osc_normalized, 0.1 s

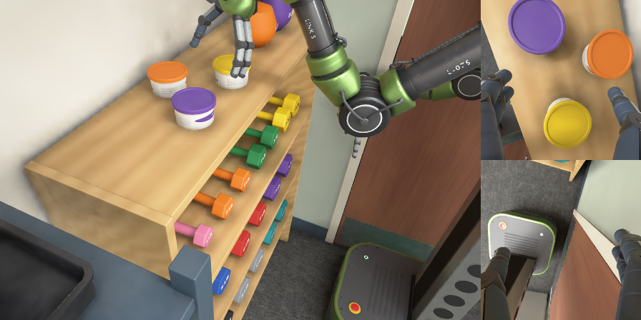R 361 -222 804, 2 1 -100, 33 -94 0, 126, tips 0 -75 146, 12 74 147, -12 74 147. L 649 362 1349, 23 29 -93, 93 -35 12, 121, tips 0 70 146, 12 -68 147, -12 -68 147. Camera 319 974 1672, 30 -69 -66, -91 -42 2

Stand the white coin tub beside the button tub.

[0.000, 0.000, 0.000, 0.000, 0.000, 0.000, -1.00, 0.000, 0.000, 0.000, 0.000, 0.000, 0.000, 0.000, 0.000, 0.000, -0.003, -0.101, -0.001, 0.000, 0.001, -0.086, -0.93, 0.000, 0.000, 0.000, 0.000, 0.000, 0.000, 0.000, 0.000, 0.000]
